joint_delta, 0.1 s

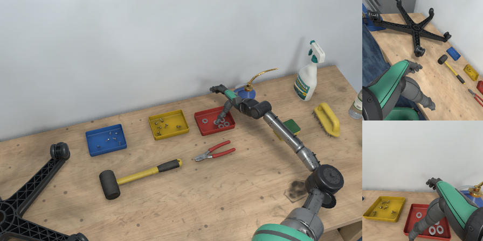R joints -41 71 62 82 87 -37 39, 488 -692 116, 63 28 -73, 55 -82 15, 96, tips 15 -28 114, 21 124 112, 4 124 114, -13 123 111, -28 117 93. L joints 79 46 -39 133 -106 88 -62, 424 20 248, 0 -81 -59, -90 -26 36, 96, tips 15 12 123, 21 -106 124, 4 -106 125, -13 -107 122, -28 -104 102. Torso joints 199. Camera 181 225 1294, 26 -54 -80, -89 -46 2

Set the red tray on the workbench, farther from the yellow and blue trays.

R516538461431587465369500t500500499i500496503m500496503r500498502l500501500
